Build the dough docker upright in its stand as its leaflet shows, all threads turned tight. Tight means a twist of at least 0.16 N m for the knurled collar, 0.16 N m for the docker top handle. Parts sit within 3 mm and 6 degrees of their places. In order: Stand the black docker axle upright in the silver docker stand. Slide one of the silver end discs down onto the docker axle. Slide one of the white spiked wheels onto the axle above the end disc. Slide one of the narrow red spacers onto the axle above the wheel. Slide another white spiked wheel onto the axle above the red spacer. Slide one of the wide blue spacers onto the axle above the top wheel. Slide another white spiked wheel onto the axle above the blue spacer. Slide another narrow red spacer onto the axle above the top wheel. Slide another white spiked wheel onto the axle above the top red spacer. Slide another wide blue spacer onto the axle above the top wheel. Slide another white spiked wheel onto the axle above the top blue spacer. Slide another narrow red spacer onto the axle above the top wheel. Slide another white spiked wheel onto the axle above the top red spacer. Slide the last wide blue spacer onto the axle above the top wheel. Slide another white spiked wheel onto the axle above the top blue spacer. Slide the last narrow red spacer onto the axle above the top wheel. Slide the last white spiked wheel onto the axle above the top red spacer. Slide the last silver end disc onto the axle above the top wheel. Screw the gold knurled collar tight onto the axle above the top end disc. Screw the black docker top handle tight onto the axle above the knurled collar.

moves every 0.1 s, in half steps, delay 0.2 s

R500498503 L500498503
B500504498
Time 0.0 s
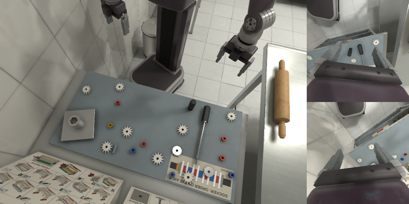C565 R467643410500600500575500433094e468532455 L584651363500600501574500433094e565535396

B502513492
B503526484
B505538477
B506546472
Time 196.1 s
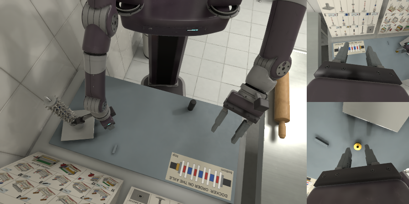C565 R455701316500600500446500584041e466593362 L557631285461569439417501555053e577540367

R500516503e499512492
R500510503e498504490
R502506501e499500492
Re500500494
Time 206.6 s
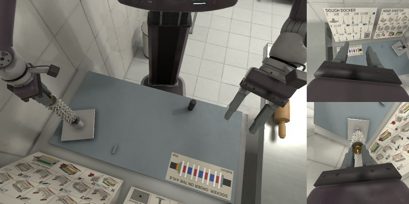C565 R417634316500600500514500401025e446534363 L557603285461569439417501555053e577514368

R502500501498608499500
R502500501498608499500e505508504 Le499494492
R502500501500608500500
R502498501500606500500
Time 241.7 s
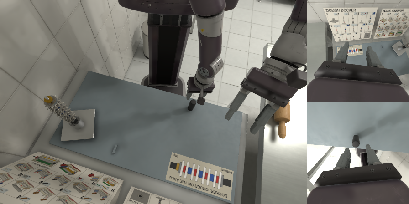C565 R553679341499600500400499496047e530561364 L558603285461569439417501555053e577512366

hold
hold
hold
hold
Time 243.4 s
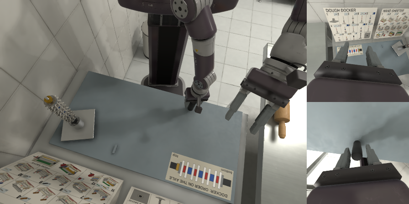C565 R553700340500600500400500494047e530580363 L558603285461569439417501555053e577512366

R499520502
hold
hold
R499498502500500500477
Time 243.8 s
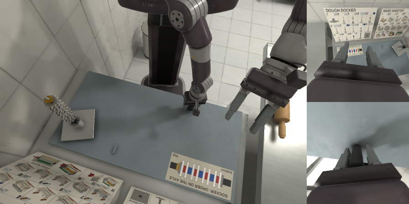C565 R553704340500600500400500494047e529585364 L558603285461569439417501555053e577512366

R499498502
hold
hold
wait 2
R499494502
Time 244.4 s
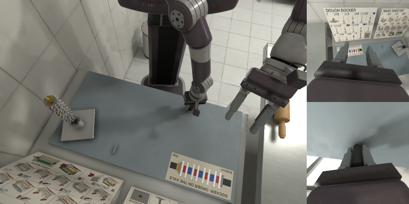C565 R553704340500600500400500494030e529585364 L558604285461569439417501555053e577512366

R497470500500500500494
R492446501500502500500
R469432497500508500500
R443426493500512500500
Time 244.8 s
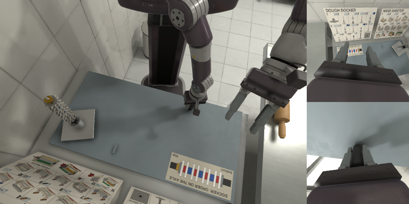C565 R553700340500600500400500494030e529579363 L558604285461569439417501555053e577512366

R421432491502516501500
R408442488502520501500
R404446487502522501500
R405446488500522503500
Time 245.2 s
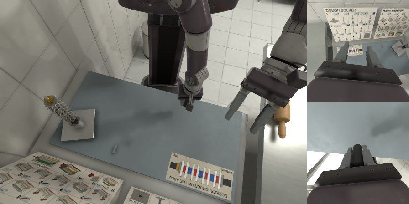C565 R537684338501600499400501507030e521561358 L558603285461569439417501555053e577512366

R404446489500522503500
R403448488500522503500
R403446488502522501500
R404446487502522501500
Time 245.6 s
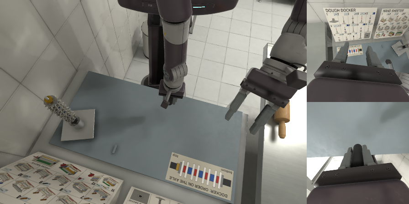C565 R516672334501600499403501523030e506548354 L558603285461569439417501555053e577512366

R404448487500522503500
R403448488500520503500
R403446488502520501500
R405446488502522501500
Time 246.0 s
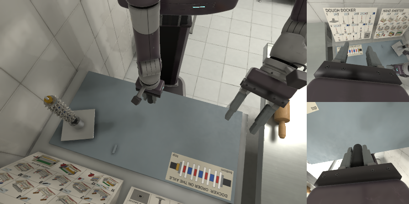C565 R495660331501600499408501539030e490537354 L558603285461569439417501555053e577512366

R405446488500522503500
R404446487500522503500
R404446487502522501500
R404446487502522501500
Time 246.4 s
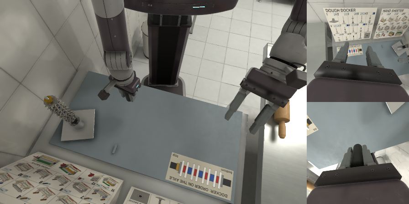C565 R477650328501600499414501551030e475528357 L558603285461569439417501555053e577512366

R404446487500522503500
R404446487500522503500
R405446488502520501500
R404444487502520501500
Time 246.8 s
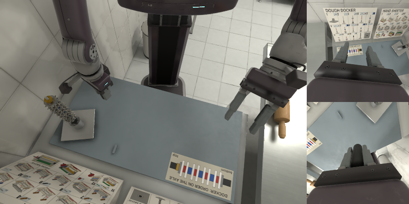C565 R456639325501600499424501565030e464521361 L557603285461569439417501555053e577512366

R405446488502522501500
R405448488500522503500
R411450487500520503500
R421456488502518501500
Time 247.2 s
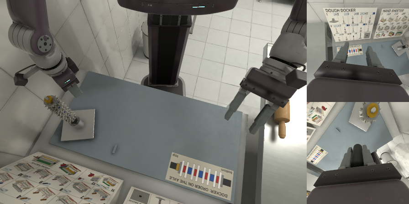C565 R435627322501600500435501576030e454518365 L557603285461569439417501555053e577512366

R446480493502514501500
R469506497499508502500
R487510500
hold
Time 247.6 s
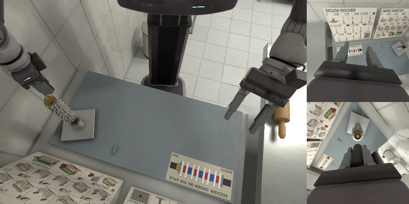C565 R421621319500600500445500583030e448520365 L557603285461569439417502555053e577512366

hold
R502496504
hold
hold
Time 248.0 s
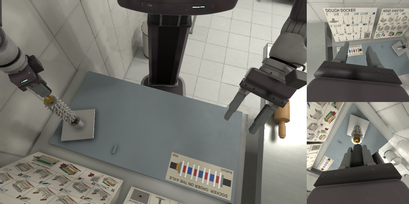C565 R420622319500600500445500584030e448520365 L557603285461569439417501555053e577512366

hold
R504496501
hold
R503498503
hold
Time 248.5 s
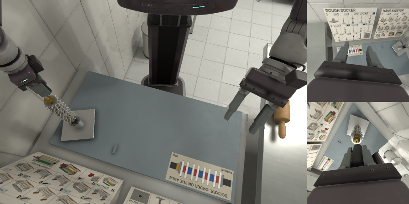C565 R420622319500600500445500584030e448520365 L557603285461569439417501555053e577512366

hold
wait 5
R496500499
R491504495
R490506494
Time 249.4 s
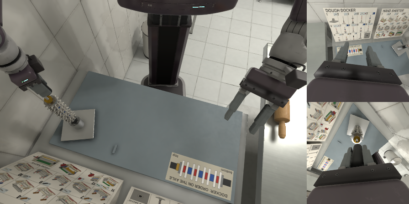C565 R420622319500600500445500584030e448520364 L557603285461569439417501555053e577512366

R488506492
R491506495
R496506499
R499504502
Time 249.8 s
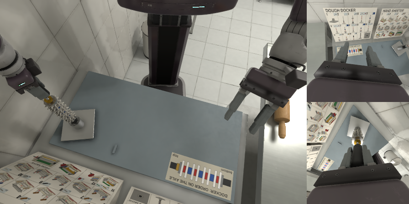C565 R417624317500600500445500584030e446523363 L557603285461569439417501555053e577512366

R500506503
R503508503
R503510503
hold
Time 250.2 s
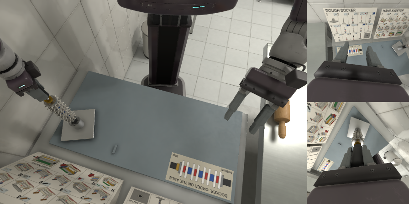C565 R416626317500600500445500584030e445524362 L557603285461569439417501555053e577512366

hold
hold
hold
hold
R502500501
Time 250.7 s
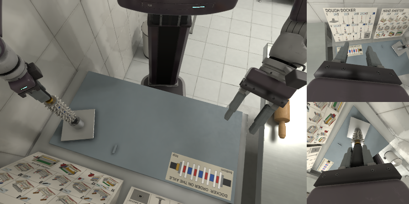C565 R417627317500600500445500584030e445525362 L557603285461569439417501555053e577512366

R502506501
R502508501
R502508504
R503506503500524500500
R503506503500568500500
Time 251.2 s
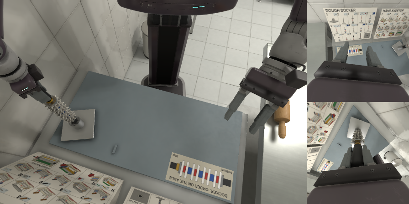C565 R416629317500600500445500584030e445526361 L557603285461569439417501555053e577512366

R500504503500598500500
R500502503500608500500
R500502503500610500500
R502502504500610500500
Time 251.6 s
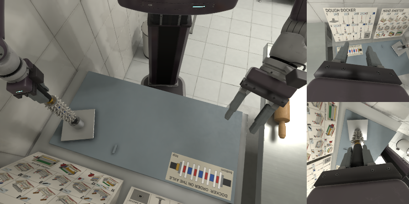C565 R417629317500600500496500600030e445526361 L558603285461569439417501555053e577512366

R502502504500610500500
R500502503500610500500
R500502503500610500500
R502500501499608502500
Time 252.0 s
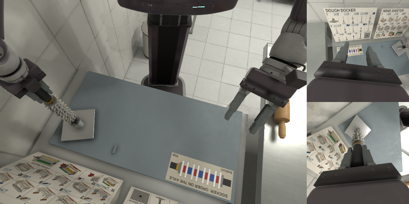C565 R417629317500600500579500562030e445526361 L557603285461569439417501555053e577512366

R502500504499608502500
R500502503500608500500
R500502503500608500500
R502500504499608502500
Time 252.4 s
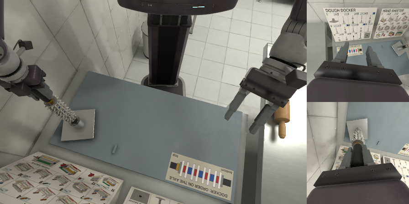C565 R417629317500600500600500493030e445526361 L557603285461569439417501555053e577512366

R502500504500608500500
R500500503500608500500
R500502503500606500500
R502500501500606500500
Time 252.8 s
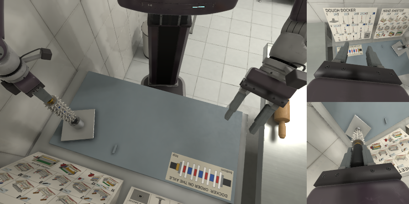C565 R417629317500600500562500422030e445526361 L557603285461569439417501555053e577512366

R503500503502608501500
R500500503500608500500
R500500503500606500500
R500500503500608500500
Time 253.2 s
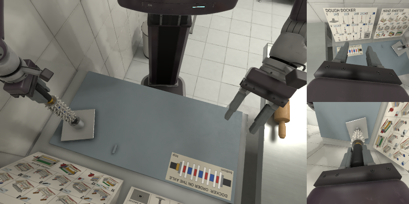C565 R417629317500600500484500401030e445526361 L557603285461569439417501555053e577512366

R502502504500608500500
R503500503500608500500
R502500501500606500500
R500500503500606500500
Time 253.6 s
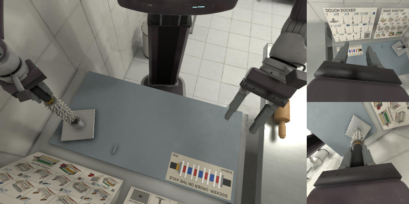C565 R417629317500600500416500446030e445526361 L557603285461569439417501555053e577512366

R500500503500598500500
R502500501500578500500
R502500501500550500500
R500500503500522500500
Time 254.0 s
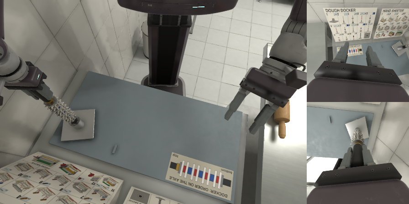C565 R417629317500600500402500518030e445526361 L557603285461569439417501555053e577512366

hold
hold
R502498501500500500500
hold
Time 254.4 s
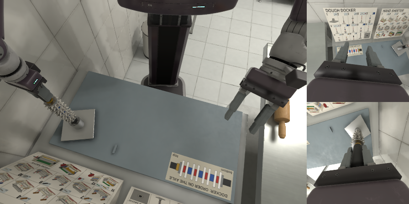C565 R417629317500600500406500534030e445526361 L557603285461569439417501555053e577512366

hold
R500498503
R500498503500500500511
hold
R502498501500496500500
R502498501500460500500
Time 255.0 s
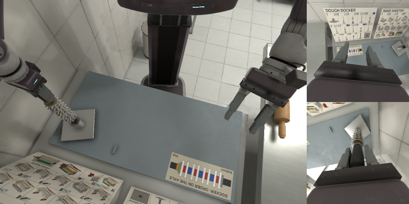C565 R416629317500600500406500534041e445526361 L557603285461569439417501555053e577512366

R503500503500418500500
R503500503500398500500
R502498501500392500500
R500498503500392500500
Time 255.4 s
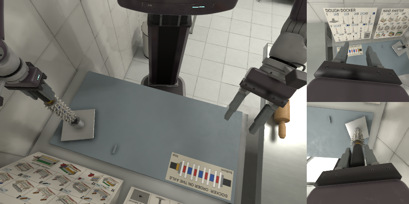C565 R417629317500600500402500483041e445526361 L557603285461569439417501555053e577512366

R502498504500394500500
R502498504501392498500
R502498501501392498500
R502498501500394500500
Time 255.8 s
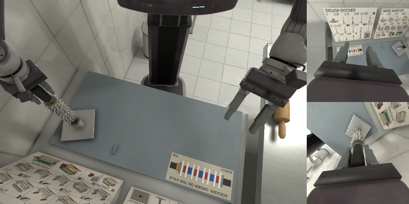C565 R417629317500600501455501410041e445526361 L557603285461569439417501555053e577512366

R500498503500394500500
R500498503501392498500
R503498503501394498500
R503498503500392500500
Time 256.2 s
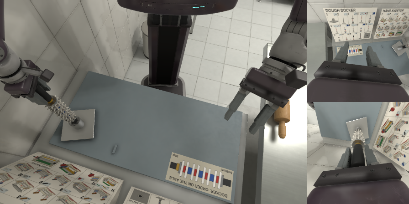C565 R416629317500600501526501403041e444526361 L557603285461569439417501555053e577512366

R500498503500392500500
R500498503500394500500
R502498501501394498500
R503498503501394498500
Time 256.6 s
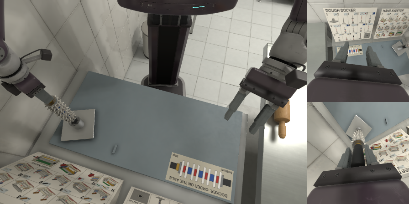C565 R416629317499600500589501454041e445526361 L557603285461569439417501555053e577512366

R503498503500394500500
R500498503500392500500
R500498503500392500500
R502498501500394500500
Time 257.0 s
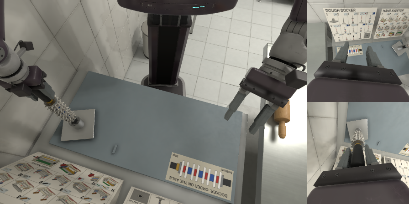C565 R416629317500600501594500534041e445526360 L557603285461569439417501555053e577512366

R503498503500394500500
R502498504500392500500
R500498503500394500500
R502498501500394500500
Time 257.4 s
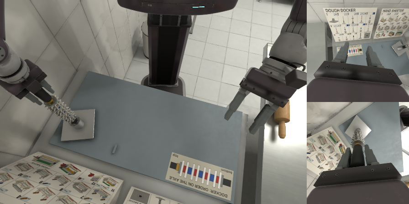C565 R416630317499600500528500596041e445526361 L557603285461569439417501555053e577512366

R502496501500394500500
R502496501500392500500
R502498501500396500483
R502498504500430500500
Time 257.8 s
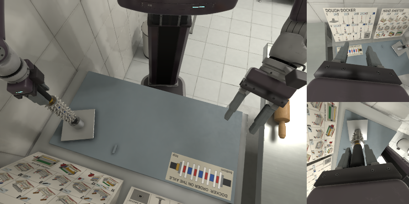C565 R416629317499600500458500591041e445525361 L557603285461569439417501555053e577512366

R502498504500476500500
R502498501500496500500
hold
hold
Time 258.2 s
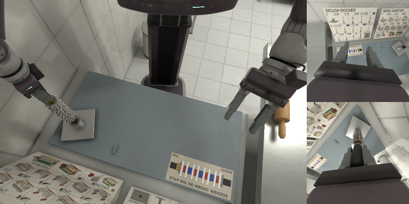C565 R417629317500600500432500573030e445525361 L557603285461569439417501555053e577512366

R500498503500546500500
R502498504500592500500
R502498504500608500500
R502498501499608502500
R502498501499606502500
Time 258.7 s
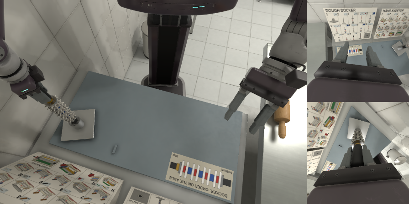C565 R417629317500600500471500596030e444525361 L557603285461569439417501555053e577512366

R502498501500608500500
R500498503500608500500
R500498503499608502500
R500498503499606502500
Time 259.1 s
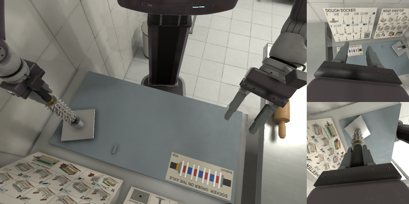C565 R417630317500600500551500586030e444526360 L557603285461569439417501555053e577512366

R502498501500608503500
R502498501500608503500
R500498503499606502500
R500498503499608502500
